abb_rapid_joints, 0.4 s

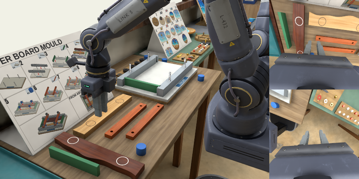R joints 32 1 -8 100 -16 67 -64, 301 -483 193, 0 0 -100, 48 -88 0, 36. L joints -5 22 -29 100 -10 53 -14, 428 366 108, 0 0 -100, 4 -100 0, 19. Torso joints 449. Base. Camera 5 892 515, 45 -77 -45, -86 -50 0
T_ROB_R: MoveAbsJ [31.6,0.7,-8.0,99.8,-16.3,67.4,-63.8], vmax, fine, tool0;
T_ROB_R: g_MoveTo 35.7;
T_ROB_L: MoveAbsJ [-4.7,21.9,-28.7,100.2,-10.0,53.2,-13.9], vmax, fine, tool0;
T_ROB_L: g_MoveTo 19.1;
Set_torso [449.2];
Set_base [0.0,0.0,0.0];

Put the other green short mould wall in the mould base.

T_ROB_R: MoveAbsJ [31.6,0.6,-8.0,99.8,-16.4,67.4,-63.8], vmax, fine, tool0;
T_ROB_L: MoveAbsJ [9.3,24.0,-29.6,90.2,-5.7,56.9,-30.0], vmax, fine, tool0;
Set_base [0.1,0.0,0.0];
